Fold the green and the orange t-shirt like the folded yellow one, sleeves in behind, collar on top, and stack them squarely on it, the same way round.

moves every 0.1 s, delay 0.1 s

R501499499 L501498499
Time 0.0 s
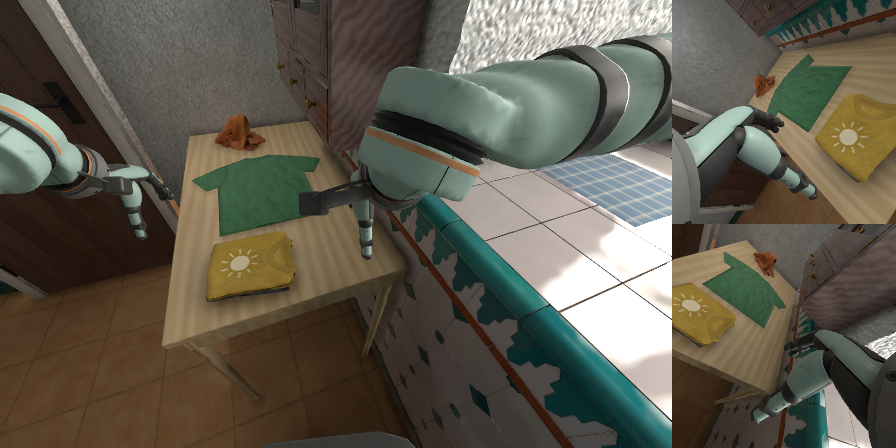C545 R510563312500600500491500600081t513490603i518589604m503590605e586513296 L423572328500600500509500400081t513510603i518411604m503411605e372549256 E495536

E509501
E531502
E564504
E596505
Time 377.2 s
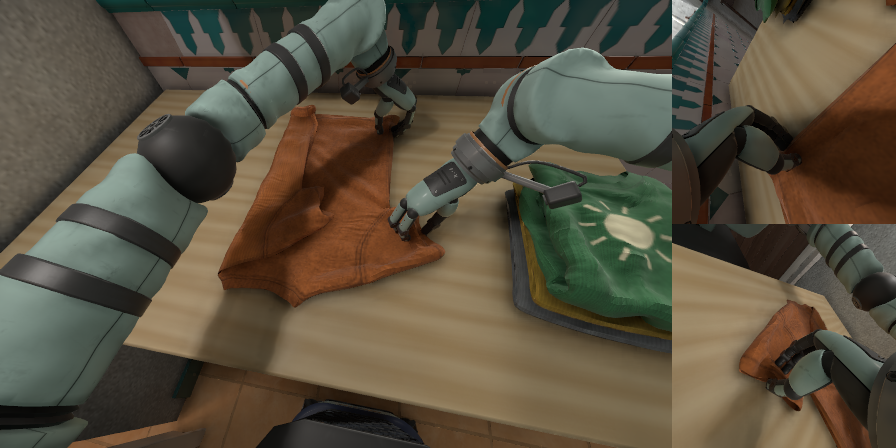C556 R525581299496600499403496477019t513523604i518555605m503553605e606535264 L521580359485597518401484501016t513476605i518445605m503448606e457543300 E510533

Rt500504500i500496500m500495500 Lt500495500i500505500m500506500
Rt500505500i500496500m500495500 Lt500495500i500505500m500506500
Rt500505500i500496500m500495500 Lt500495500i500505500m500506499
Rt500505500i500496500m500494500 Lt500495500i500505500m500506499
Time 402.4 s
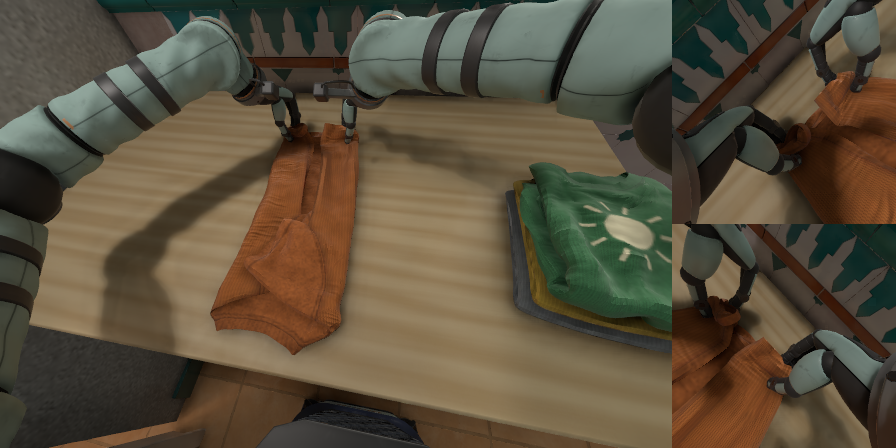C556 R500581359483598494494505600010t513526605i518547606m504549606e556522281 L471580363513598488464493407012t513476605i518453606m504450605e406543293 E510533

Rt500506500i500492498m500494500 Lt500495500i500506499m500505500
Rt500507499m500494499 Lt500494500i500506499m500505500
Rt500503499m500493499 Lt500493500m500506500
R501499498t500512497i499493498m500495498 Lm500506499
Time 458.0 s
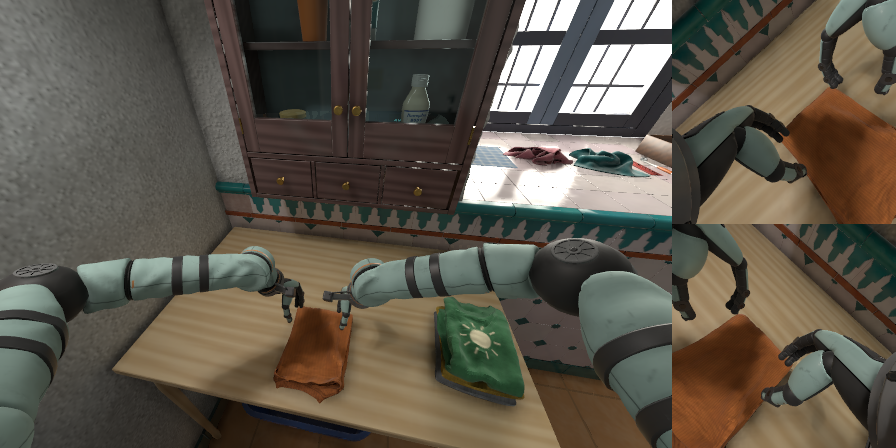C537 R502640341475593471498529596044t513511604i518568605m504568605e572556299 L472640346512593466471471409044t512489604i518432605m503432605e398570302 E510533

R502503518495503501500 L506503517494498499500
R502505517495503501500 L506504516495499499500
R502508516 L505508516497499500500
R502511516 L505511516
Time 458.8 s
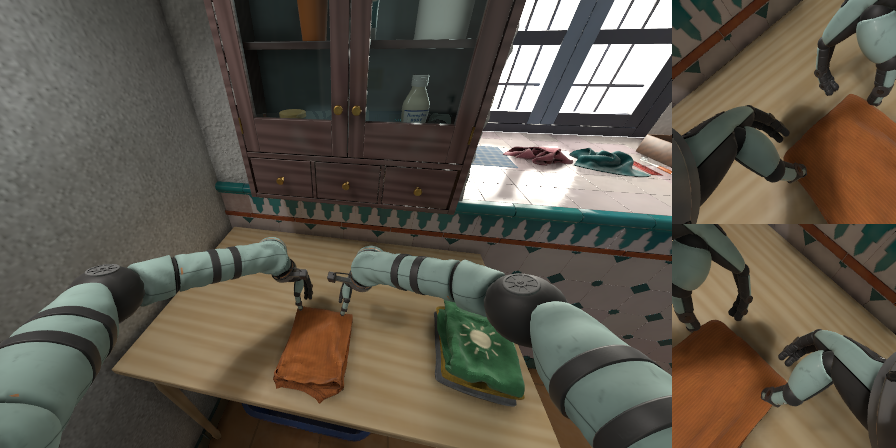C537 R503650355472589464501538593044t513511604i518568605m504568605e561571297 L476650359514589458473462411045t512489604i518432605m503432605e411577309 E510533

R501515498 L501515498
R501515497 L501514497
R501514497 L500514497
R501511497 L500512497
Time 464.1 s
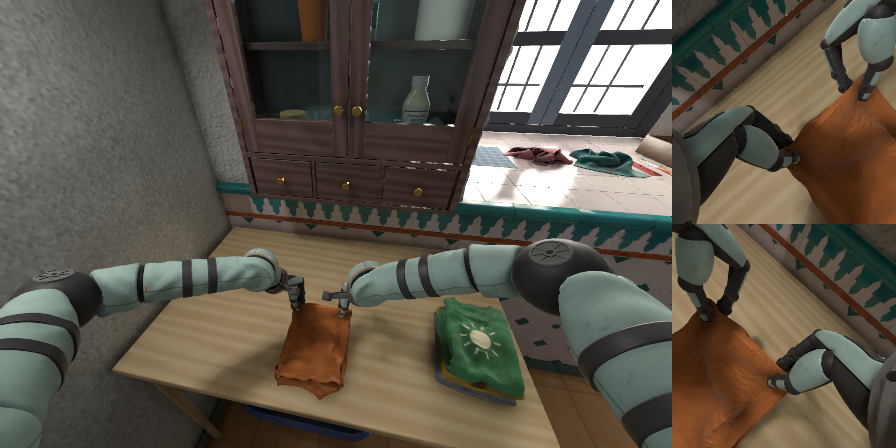C537 R502643347476595482501519598003t513527605i518542606m504543607e567556299 L474643352517596476471481406003t513474605i518458606m502458605e400573303 E510533

R500477495506499498500 L500477495506501499500
R500477496506499499500m501484491 L500477495505501499500
R500477497505500499500 L500477496505501499500
R501477497505500498500 L500477497505500499500
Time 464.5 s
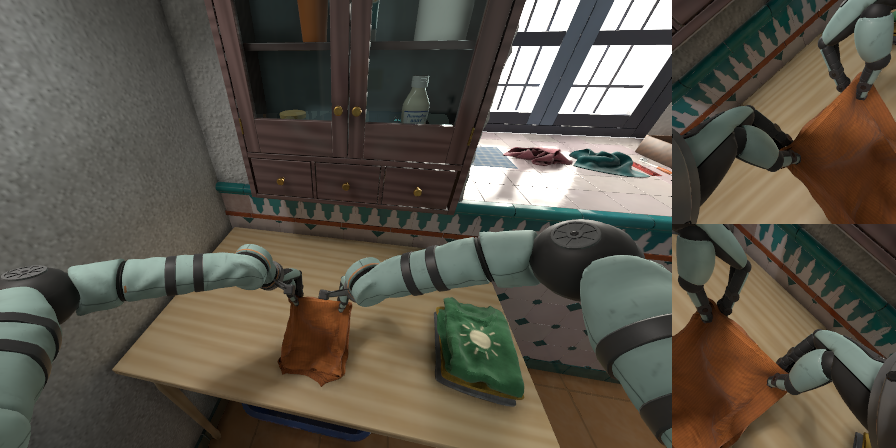C536 R502633345478597491501510600003t513527605i518542606m504543607e569549299 L474633350517597484469490405003t513474605i518458606m502458605e396569301 E510533

R501477498505500499500e501481498 L501477498505500500500
R501477498504500499500e500482498 L501477499504501500500
R501478499503500499500 L501478500503501500500
R501479500503500499500 L501479500504500500500
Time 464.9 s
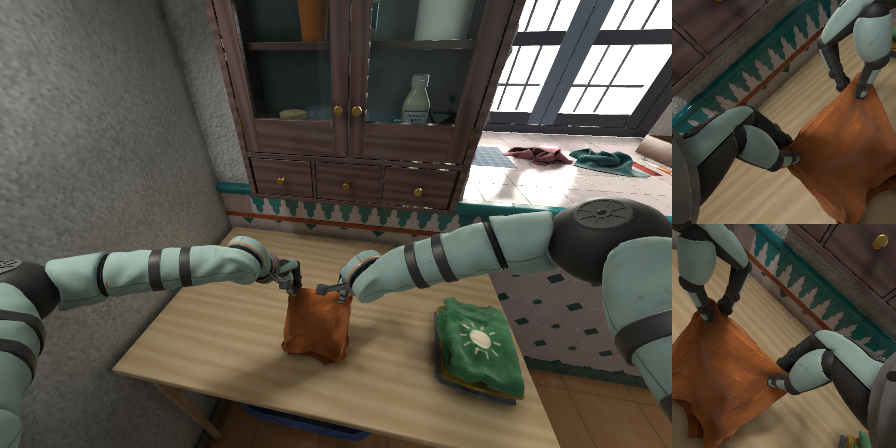C537 R502624345480598498501503600003t513527605i518542606m503543607e570541298 L474624350518598491469497405003t513473605i518457606m502458605e393565300 E510533

R501479500503500499500 L501479500504500499500
R501480500503500499500t504536482 L501480500503501499500
R501481501503500499500 L501481501503501500500
R501482501503500499500 L501482501503500500500
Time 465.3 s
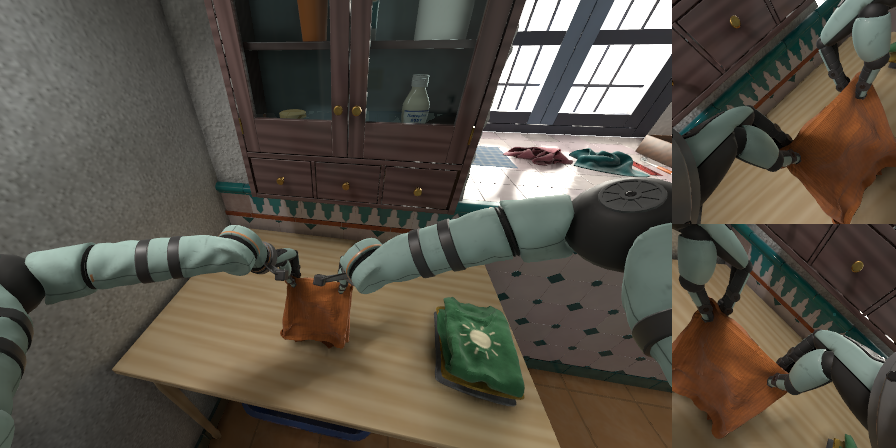C537 R502615346482598502501498600003t513527605i518543606m503543608e571536297 L474615351519598496468502405003t513473605i518457606m502458605e391561299 E510533

R501483501503500499500 L501483501503500500500
R501485500503500500500 L501484501503500500500
R502487500502500500500 L501486501
R502491500 L501491500501500500500
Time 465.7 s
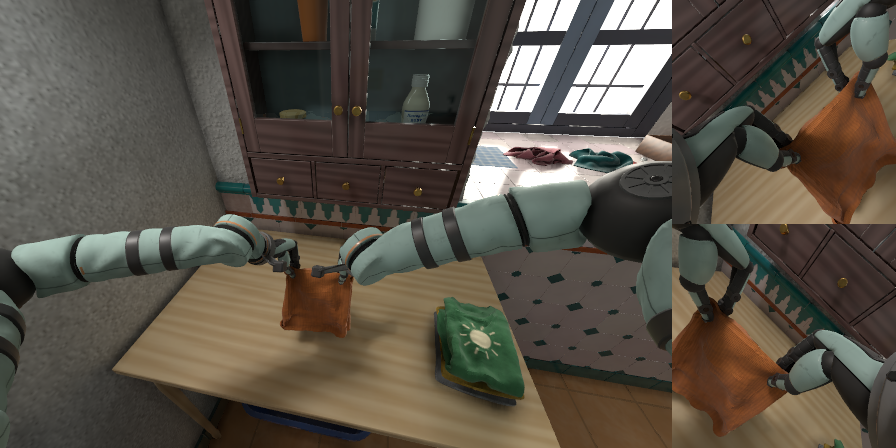C537 R502608347483598506501494600003t513527605i518543606m503543608e571532296 L474608352519598500468506405003t513473605i518457606m502458605e391558299 E510533

R501496500501500500500
hold
hold
hold
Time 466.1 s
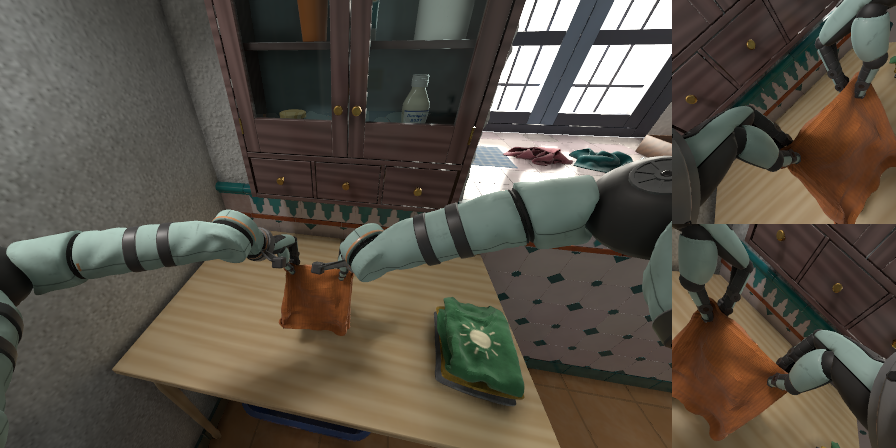C537 R502607347483598508501493600003t513527605i518543606m503544608e571531296 L474607352519598501468507406003t513473605i518457606m502458605e391557299 E510533

hold
hold
hold
hold
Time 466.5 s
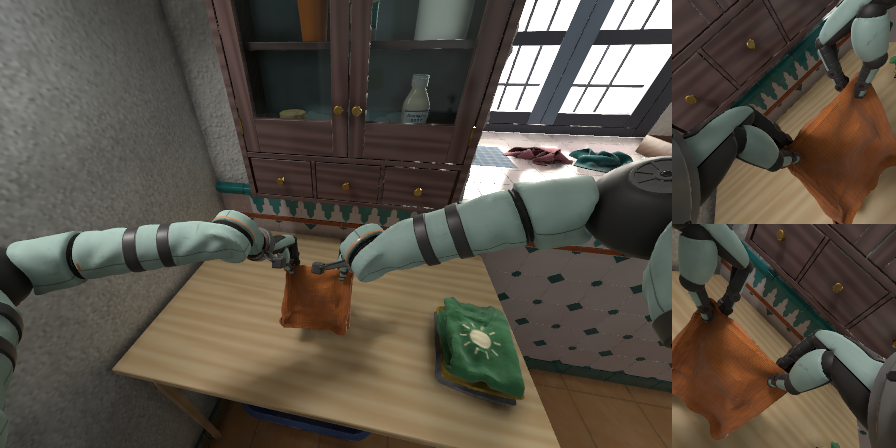C537 R502607347483598508501493600003t513527605i518543606m503544608e571531296 L474607352519598501468507406003t513473605i518457606m502458605e391557299 E510533

hold
R501498498
hold
hold
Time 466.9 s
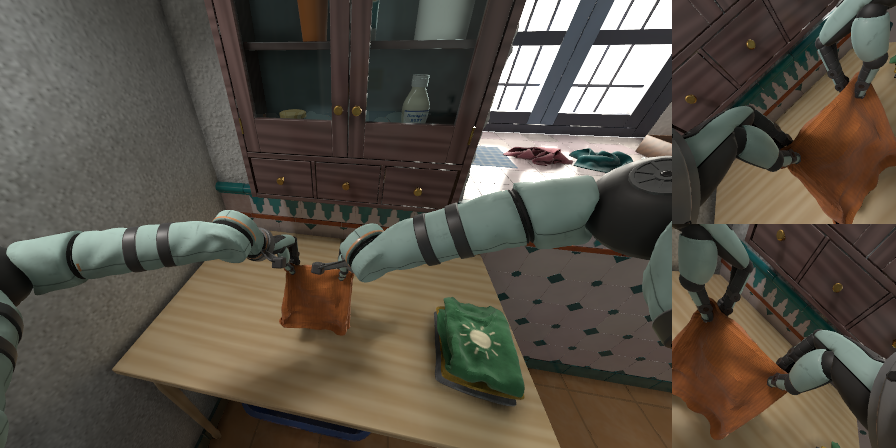C537 R502607347483598508501493600003t513527605i518543606m503544608e571531296 L474607352519598501468507406003t513473605i518457606m502458605e391557299 E510533

hold
hold
hold
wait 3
R503493500502500499500 L503493500503501500500e501496501
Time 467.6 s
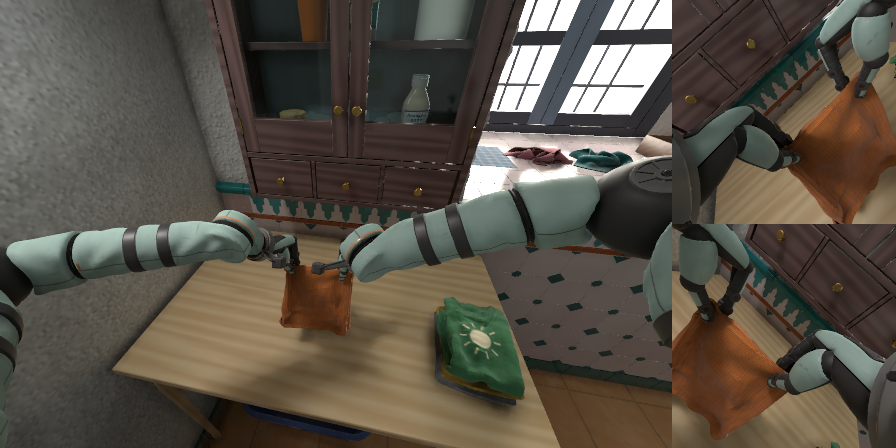C537 R502607347483598508501493600003t513527605i518543606m503544608e571530296 L474607352519598501468507406003t513473605i518457606m502458605e391557299 E510533

R505487502504500499500 L505487502505501500500
R506484503505500499500 L506483503505501500500
R507484503505500498500 L507483503505501500500
R508483504506500498500 L508483504506501500500
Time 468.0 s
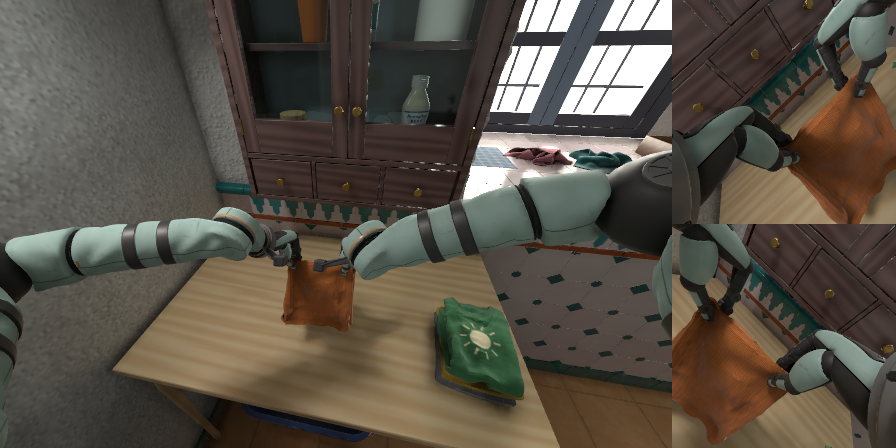C536 R504603349484598512501488599003t513527605i518543606m503544608e573529295 L476603354519598506467512406003t513473605i518457606m502458605e392555299 E510533

R509483504506500498500e502490496 L509483505507501499500
R510484505507501498500 L511483505508501499500
R512485506507501498500 L512485506507501500500m502512493
R513487506506501499500 L513487507506501499500
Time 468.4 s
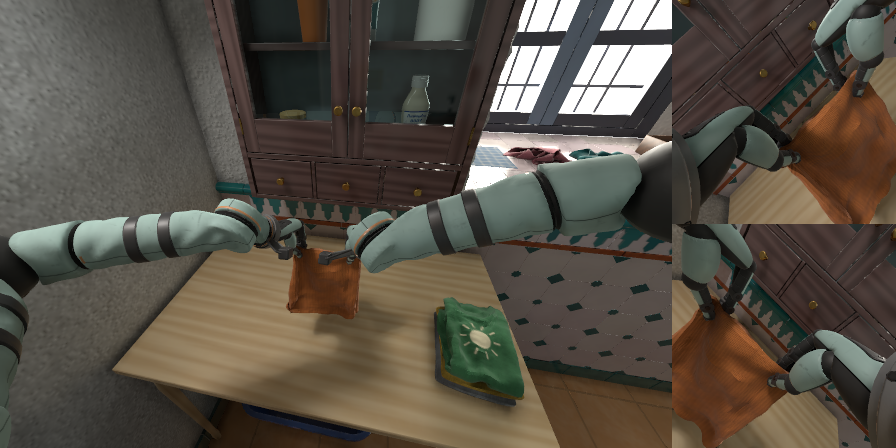C536 R507596352487597521501479598003t513528605i518543606m503544608e574524293 L480596357520597515465521409003t513473605i518457606m502458606e393555301 E510533

R514489506505501500500 L514489507505501498500
R516489507505501500500 L515489507505501498500
R516489507505501499500 L517489508505501498500
R517490507505501499500 L517490508505501498500
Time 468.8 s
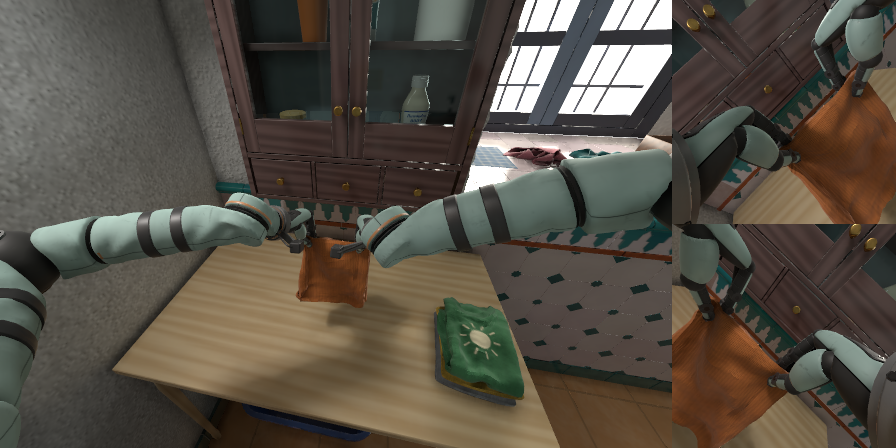C536 R513591355489595529502471596003t513528605i518543606m503544608e578523291 L485591361522595522465529411003t513472605i518457606m504458606e397556304 E510533

R518492507505501500500 L517491507505501498500
R519493506505502500500 L518492508505501498500
R519493506505502500500 L518494508504501499500
R518494506505501500500 L518495507504501499500
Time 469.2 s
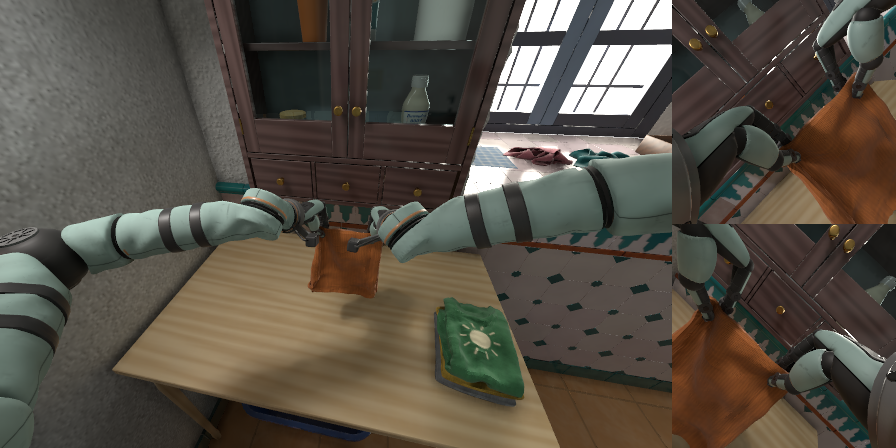C536 R521588359490593536504464593003t513528605i518543606m503544608e584523290 L493588365525593528464536414003t514472605i518457606m504458606e403558308 E510533

R517496506504501500500e510501496 L517496507504501498500
R515497505503501500500 L515497506503501498500
R513497504503501500500 L513497505503501499500
R508498502 L507497502
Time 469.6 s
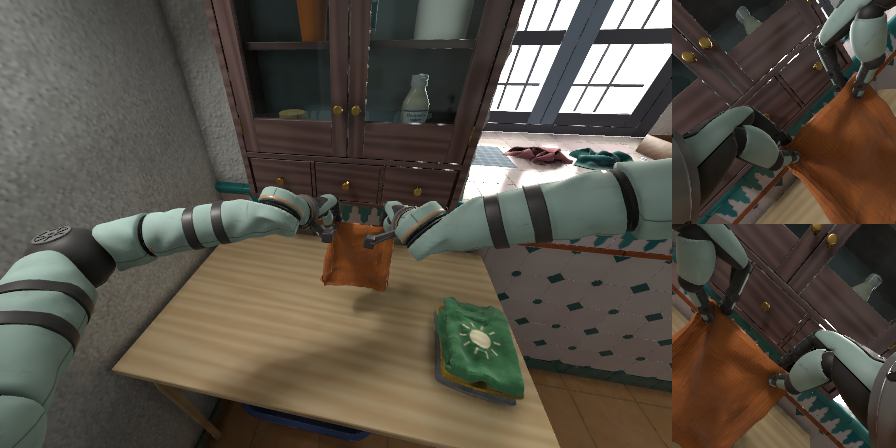C537 R528586362490591541506459591003t513528605i518543606m503544608e588524288 L500587369528591532464541416003t514472605i518456606m504458606e408560311 E510533

hold
L500499499
hold
hold
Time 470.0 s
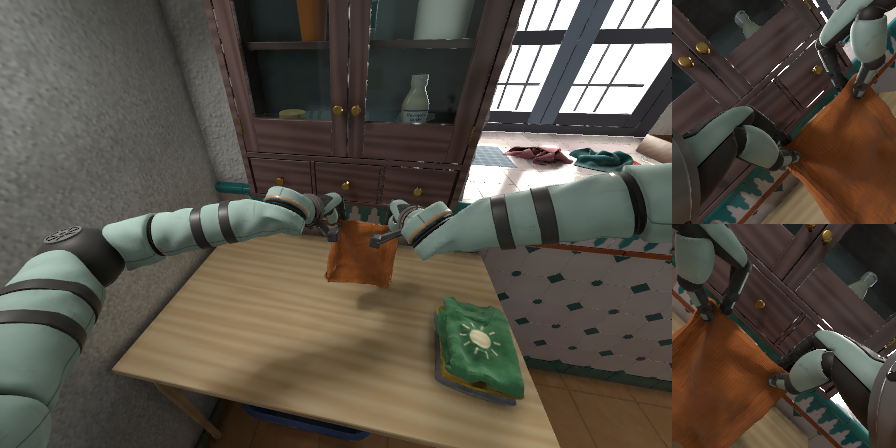C537 R530586363491590543506458590003t513528605i518543606m503544608e590524287 L502586370528590533463542417003t514472605i518456606m504457606e410561312 E510533

hold
hold
hold
L500498498
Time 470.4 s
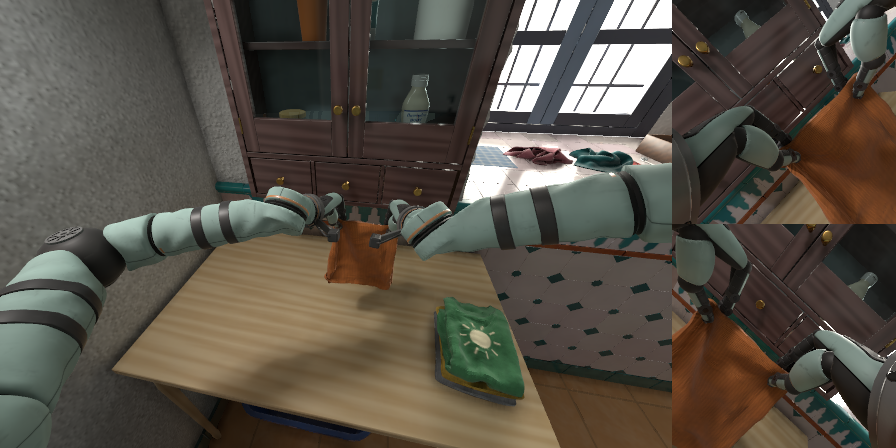C537 R530586363491590543506458590003t513528605i518543606m503544608e590524287 L502587370528590533463542417003t514472605i518456606m504457606e410561312 E510533

B500498500
B500491500
B500481500
B500469500
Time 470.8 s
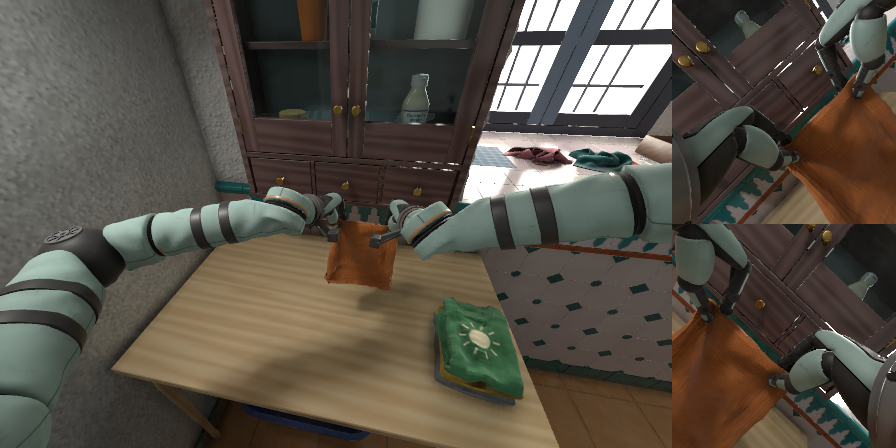C537 R530586363491590543506458590003t513528605i518543606m503544608e591524287 L502587370529590533464542417003t514472605i518456606m504457606e412561312 E510533

B500458500
B500449500
B500443500
B500438500
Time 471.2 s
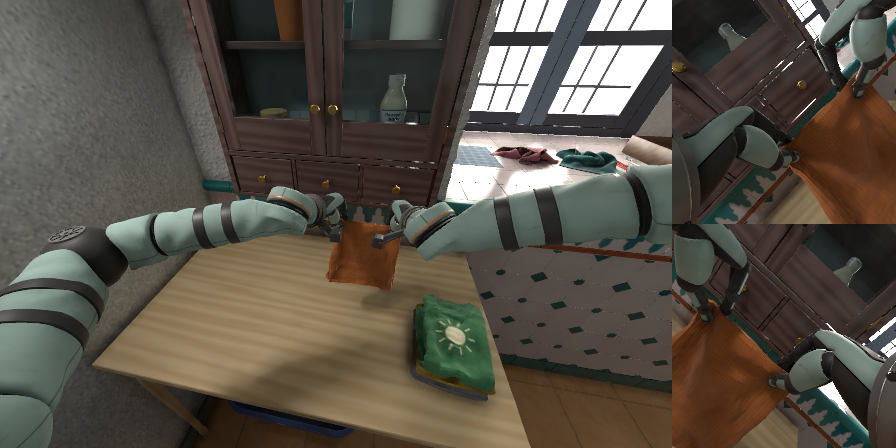C537 R531586363491590543506458590003t513528605i518543606m503544608e592524287 L503586369528590533463542417003t514472605i518456606m504457606e412561312 E510533

B500436500
B500436500
B500438500
B500441500
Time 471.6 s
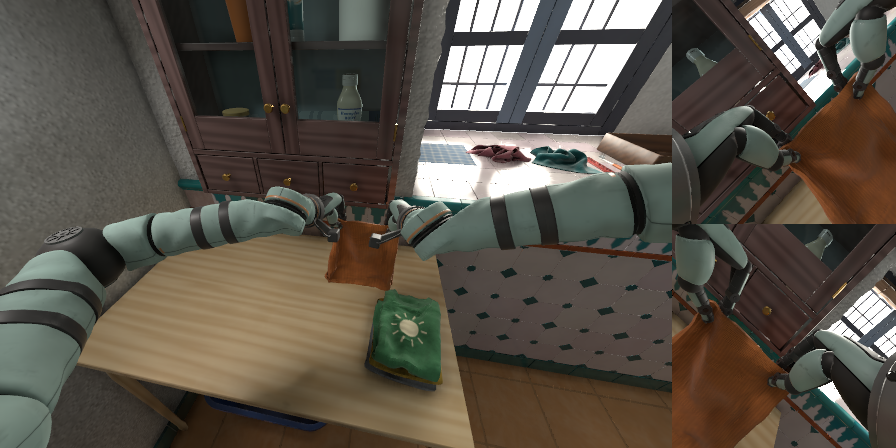C537 R530586363491590543506458590003t513528605i518543606m503544608e589524288 L502586370528590533463542417003t514472605i518456606m504457606e410561312 E510533

B500447500
B500455500
B500466500
B500477500
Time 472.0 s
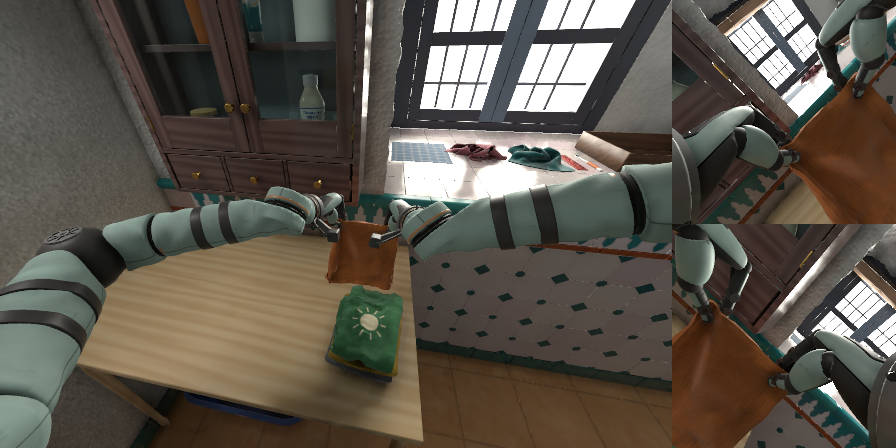C536 R529586363490590543506458590003t513528605i518543606m503544608e588524288 L502586370528590533463542417003t514472605i518456606m504457606e408561312 E510533

B500488500
hold
hold
hold
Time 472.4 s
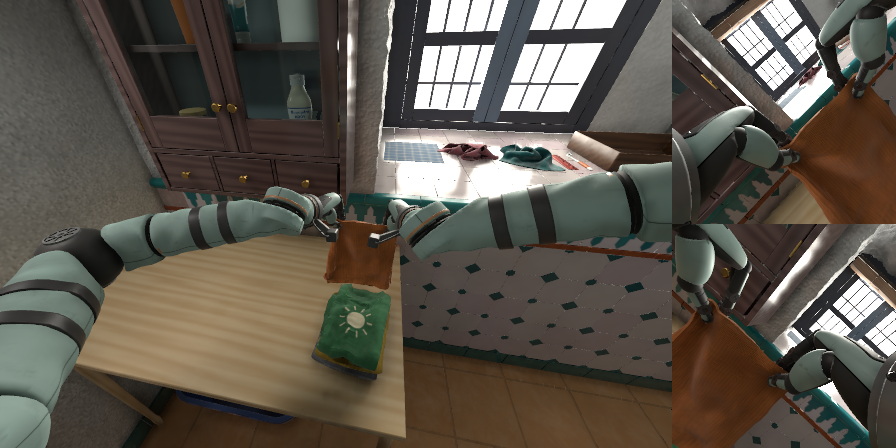C537 R529586363490590543506458590003t513528605i518543606m503544608e588524288 L501586370528590533463542417003t514472605i518456606m504457606e408561312 E510533

hold
hold
hold
hold
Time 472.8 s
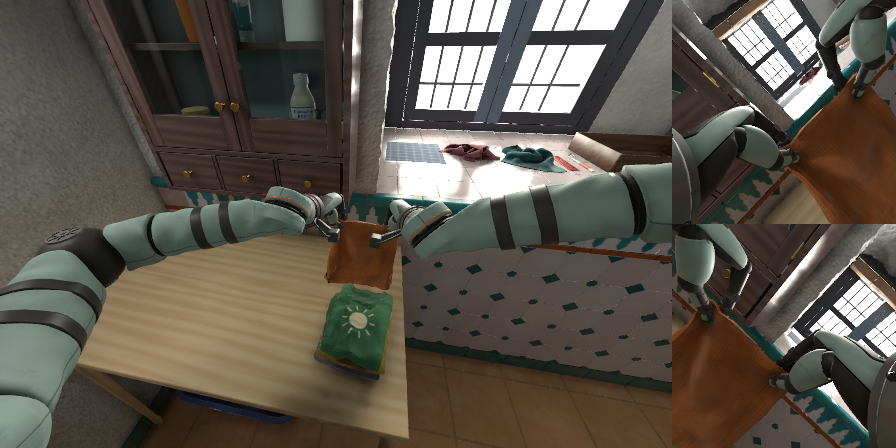C537 R530586363491590543506458590003t513528605i518543606m503544608e590524287 L502586370528590533463542417003t514472605i518456606m504457606e410561312 E510533

hold
hold
hold
hold
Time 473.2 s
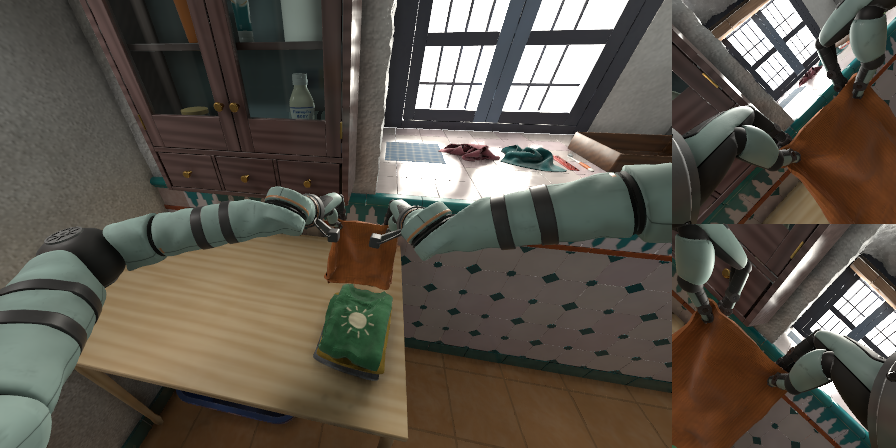C537 R530586363491590543506458590003t513528605i518543606m503544608e590524287 L502586370528590533463542417003t514472605i518456606m504457606e410561312 E510533

R503501501501500500500 L503501502501500500500
R504503505502500500500 L504503505502500499500
R505505507503500500500 L505505507503500499500
R505507507504500500500 L505507508503500499500
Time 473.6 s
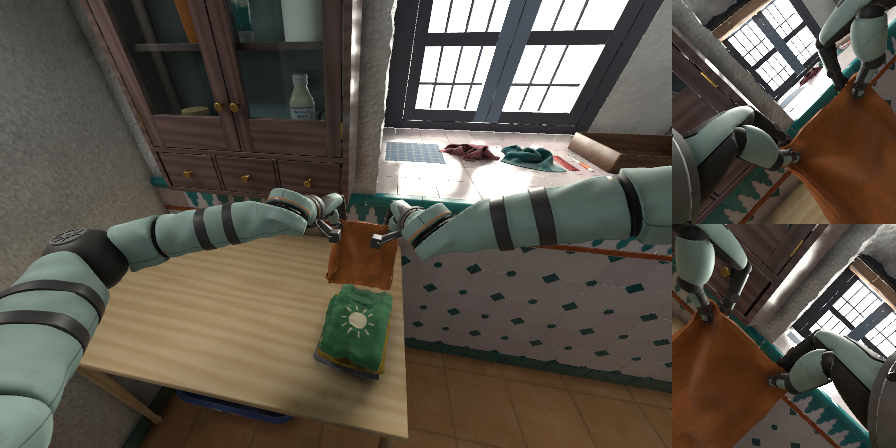C537 R530587365491589544506457590003t513528605i518543606m503544608e590526288 L503588371529589534464543418003t514472605i518456606m504457606e411562312 E510533

R505508507504500500500 L505508508503500499500
R505508506504500500500 L505509506504500498500
R504509504504500500500 L503509505504500498500
R503510503504500500500 L502510504504500499500
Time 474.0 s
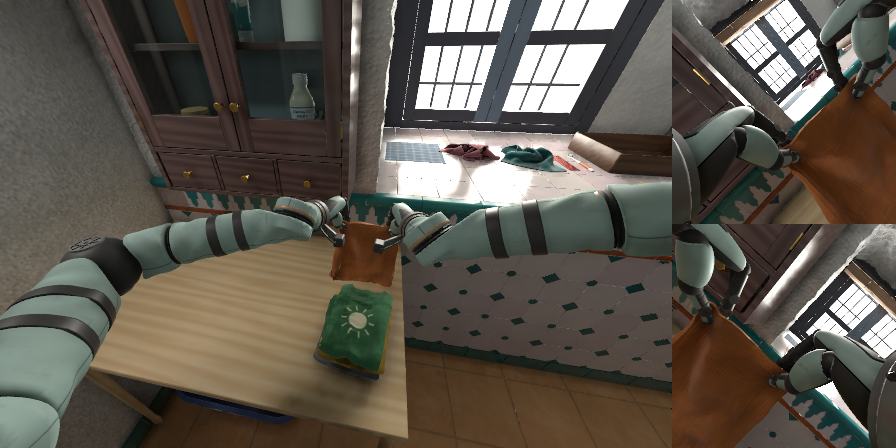C537 R532591368491587548506452587003t513528605i518543606m503544608e591531289 L505592375530587539464548420003t514472605i518456606m504457606e413567312 E510533

R502511503504500500500 L502511503504500499500
R501512502503500500500e498513504 L501512502503500499500
R501512502503500500500e497512504 L501513502503500499500
R502512502503500499500e498515504 L501513502503500499500
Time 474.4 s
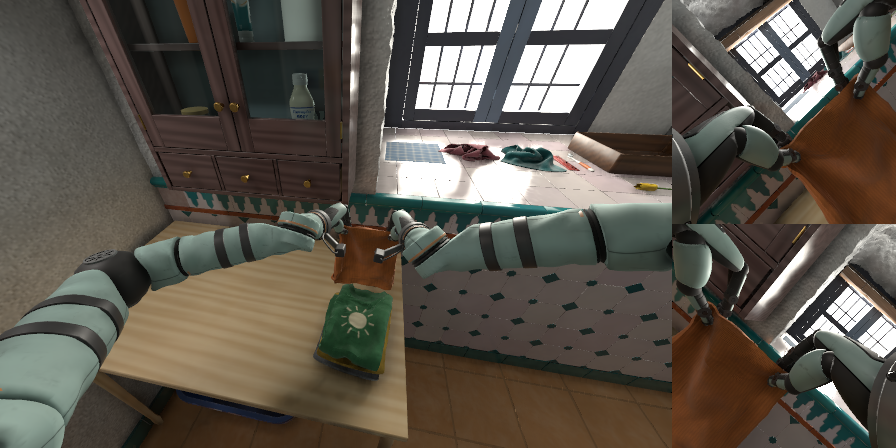C537 R533597370491585553506448585003t513528605i518543606m503544608e591537291 L506597377532585543465552422002t514472605i518456606m504457606e414573312 E510533

R501512500503500500500e499514503 L501512501503500498500
R501511500503500500500 L501512499
R501510500503500500500 L500510499502500499500
R500509499 L500509499
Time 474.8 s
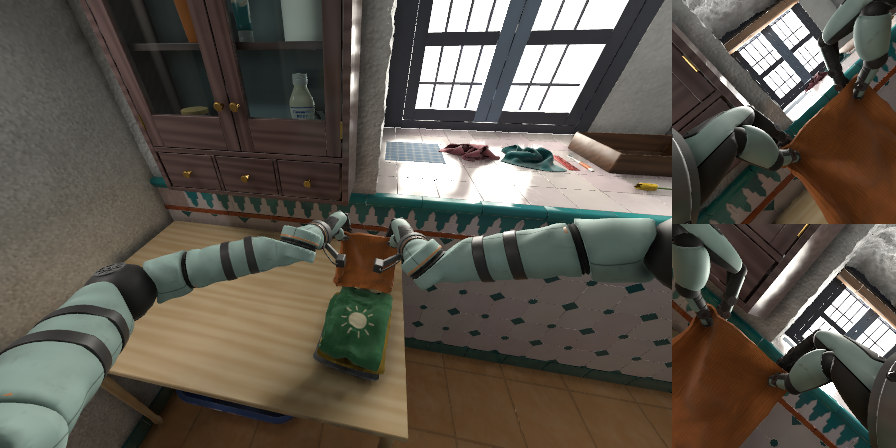C537 R534602371491583556506445583003t513528605i518543606m503544608e591542292 L506603378533583545466555424002t514472605i518456606m503457606e415578310 E510533

R500504498501500500500 L500505499
R500500498501500500500 L500501499501500500500
hold
hold
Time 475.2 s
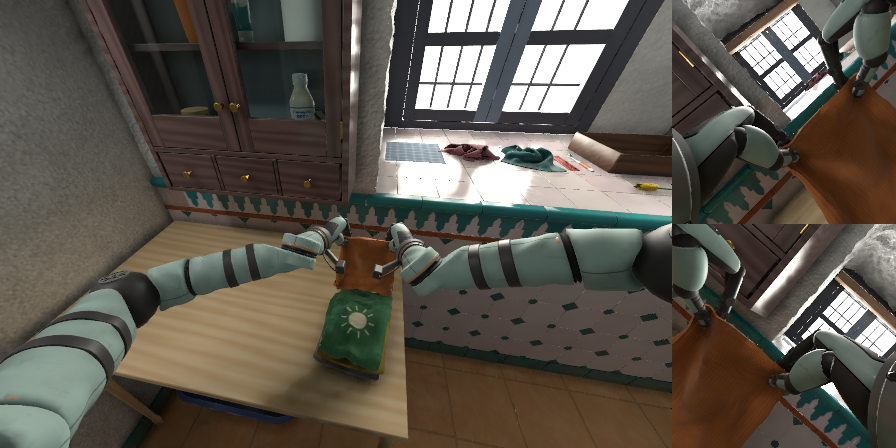C537 R534605372491581558506443582003t513528605i518543606m503544608e591545292 L506607378534582547466557425002t514472605i518456606m503457606e416581309 E510533

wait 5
L500498498
hold
hold
R499499495501500500500 L499499496501500499500
R498501491 L497500491
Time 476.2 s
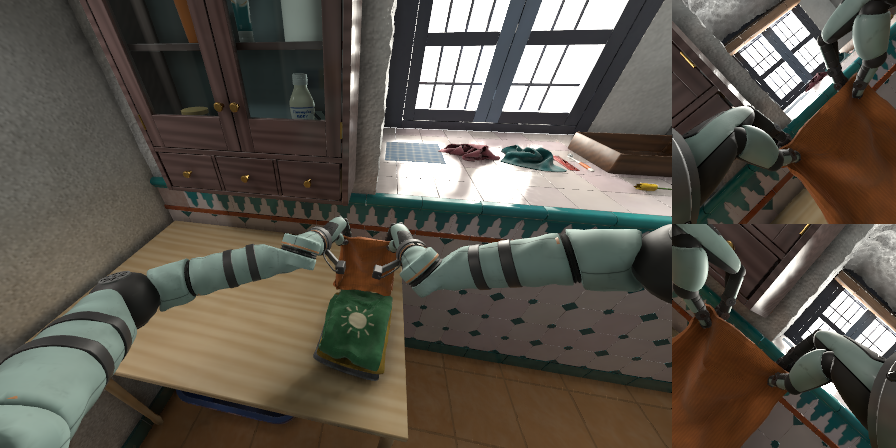C537 R534605372491581558506443582003t513528605i518543606m503544608e591546292 L506606378534582547466557425002t514472605i518456606m503457606e416581309 E510533

R497502488502500499500 L496501487502499499500e494505496
R496502486503500499500 L496501486e494506495
R496502485 L496502485502500499500e493508493
R496502484502500500500 L495502484503500499500
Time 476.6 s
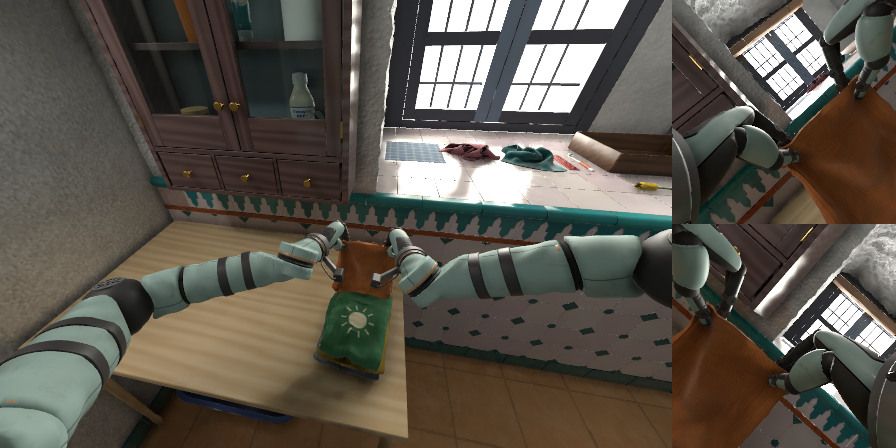C537 R532606367492580560505440580003t513528605i518543606m503544608e592547292 L505607374535580549468559426002t514472605i518456606m503457606e413584307 E510533

R495503483503500500500e501507500 L495503483503500499500
R495503482503500500500e501507500 L496503482502500499500
R496504481503500500500e500509500 L496503481502500499500
R496504480503500499500e504514498 L496503481503500499500
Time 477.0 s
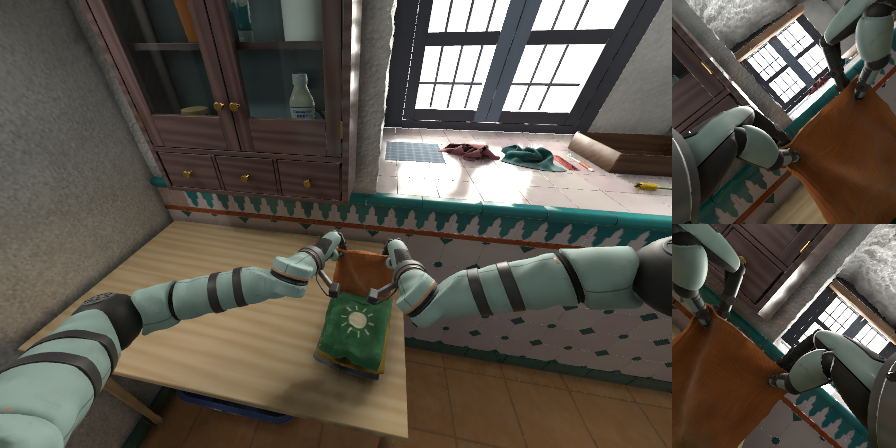C537 R530608360492578562505438578003t513528605i518543606m503544608e593550292 L503609367536578552469562428002t514472605i518456606m503457606e409588303 E510533

R495504480503500499500e507522496 L496503480503500499500
R496504480503500500500e506522496 L496504480503500498500
R496504480503500500500 L495504480
R496506480503500500500 L495505480502500499500
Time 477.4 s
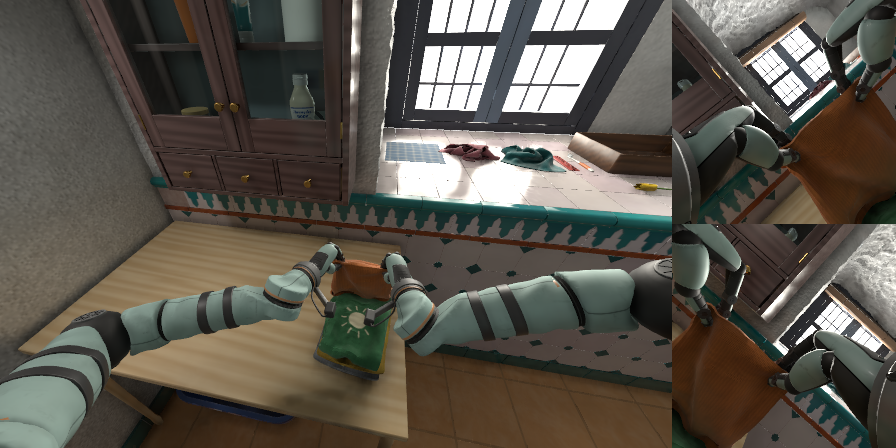C537 R528611352492575566505435575003t513528605i518543606m503544608e595558291 L501611359537575555470566431002t514472605i518456606m503457606e406593298 E510533

R495507481503500500500e504525494 L496506481503500499500
R495508481e504527493 L496508481
R496509481502500500500e501522495 L496509481502500499500
R497511482503500500500e499518496 L496510482502500499500
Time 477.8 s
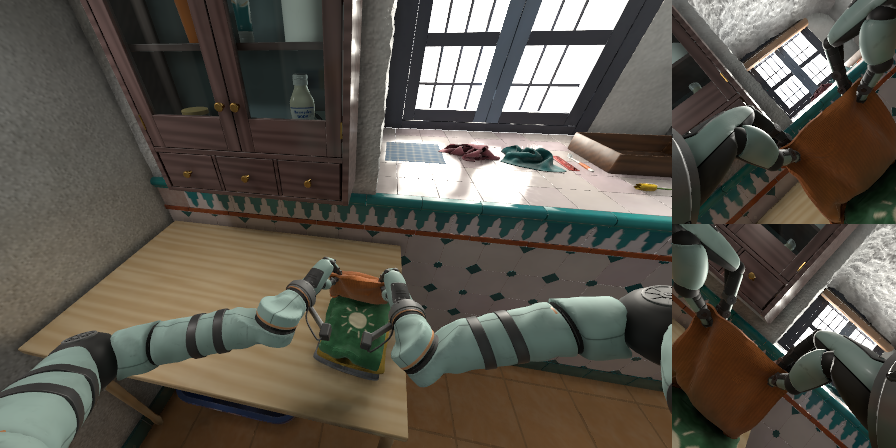C537 R526614344493573568505432573003t513528605i518543606m503544608e597568288 L499614351538573557471568433002t514472605i518456606m503457606e403598292 E510533

R496511483e499521494 L496510483502500499500
R496511484502500500500e501525491 L496511484502500499500
R497512485503500500500e500524491 L497511485
R498512486e499519493 L498511486502500500500
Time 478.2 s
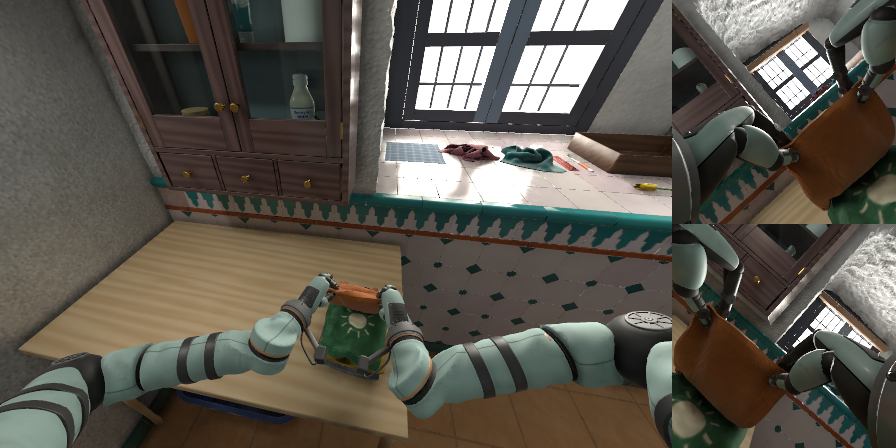C536 R525619337493571570505430571003t513528605i518543606m503544608e596578286 L497619344539570559472571435002t514472605i518456606m503457606e401603286 E510533

R498512487502500500500 L498511487502500499500
R497512488502499500500 L498511488502500499500
R497511489502499500500 L498511489502500499500
R498510490502500500500 L498511490502500499500
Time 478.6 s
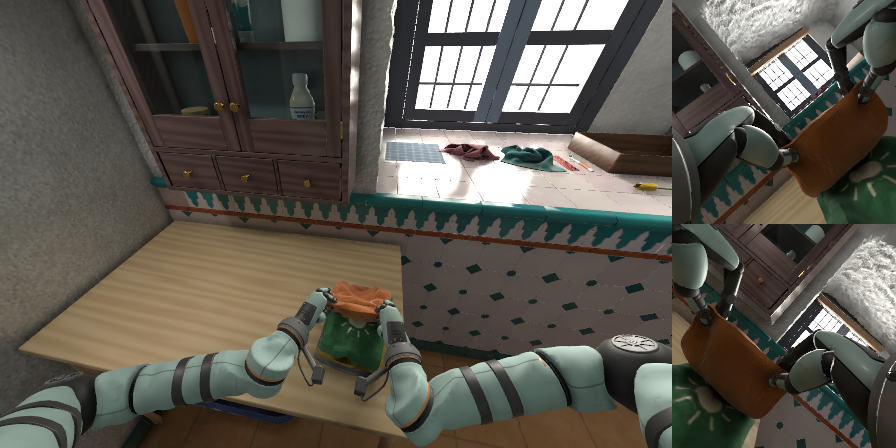C537 R523625332492569572504428569003t513528605i518543606m503544608e596585283 L496625339540568561473572437002t514472605i518456606m503457606e400607280 E510533

R499510491502500500500 L498510491e499503493
R499509492502500500500 L498509492501500500500
R499506495 L499506495
L500502498501500500500
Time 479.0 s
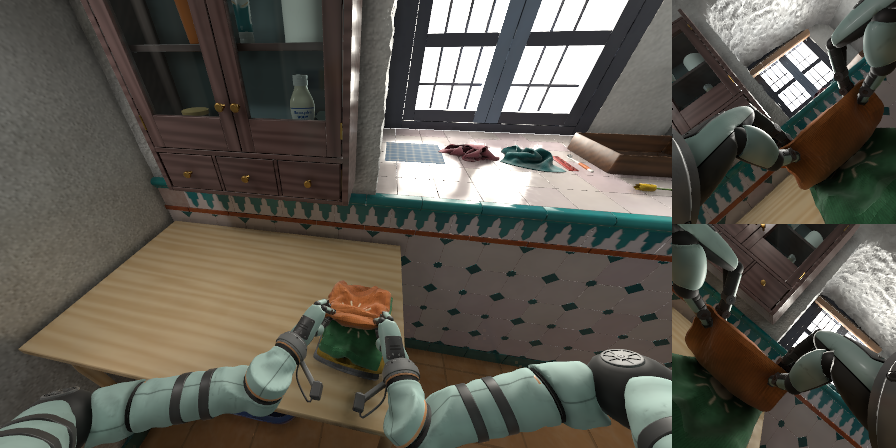C536 R523630329492567574504426567003t513528605i518543606m503544608e594591281 L495630335540567563473574438002t514471605i518456606m503457606e399609277 E510533

L500499499
hold
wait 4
L500499500
hold
